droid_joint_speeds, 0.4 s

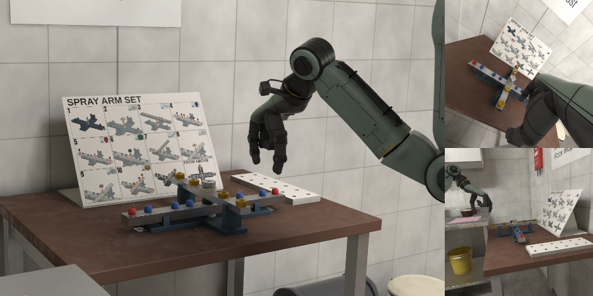R joints -39 -11 143 -26 -102 33, 393 159 182, 1 0 -100, 99 -11 1, 46, tips 19 11 147, 20 101 148, 8 52 89, -13 48 79. Torso joints 753. Base. Camera -762 998 487, 83 -52 -19, -53 -85 3

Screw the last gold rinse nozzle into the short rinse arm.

[0.00, 0.00, 0.00, 0.00, 0.00, 0.00, 0.60, 0.000, 0.000, 0.000, 0.000, 0.000, 0.000, 0.000, 0.000, 0.000, 0.000, 0.000, 0.000, 0.000, 0.000, 0.000, 0.000]
